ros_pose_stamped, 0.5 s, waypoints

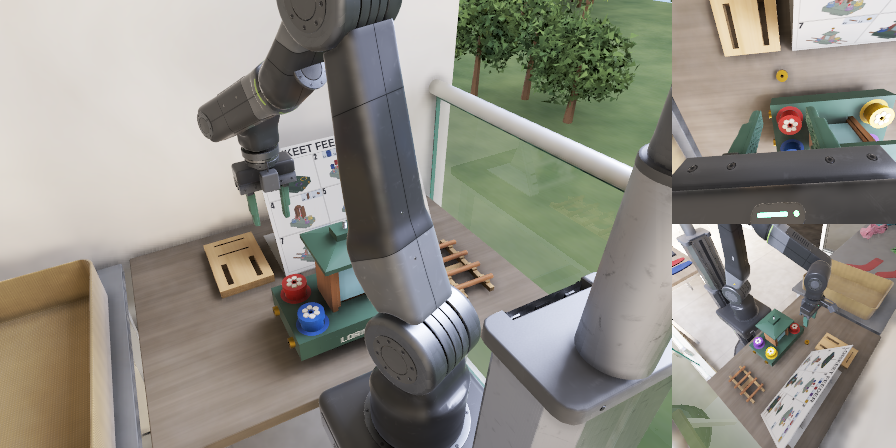R 480 86 228, -1 0 -100, 0 -100 0, 52. Base. Camera -294 258 738, 76 -31 -57, -41 -91 -6
pose: {position: {x: 0.4802, y: 0.0858, z: 0.2282}, orientation: {x: -1.000, y: 0.001, z: 0.005, w: 0.000}}
gripper: {position: 0.0516}
base: {forward: 0.0000, left: 0.0000, turn_left: 0.000}

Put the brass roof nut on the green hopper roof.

pose: {position: {x: 0.4852, y: 0.0904, z: 0.0226}, orientation: {x: -1.000, y: 0.001, z: -0.001, w: 0.000}}
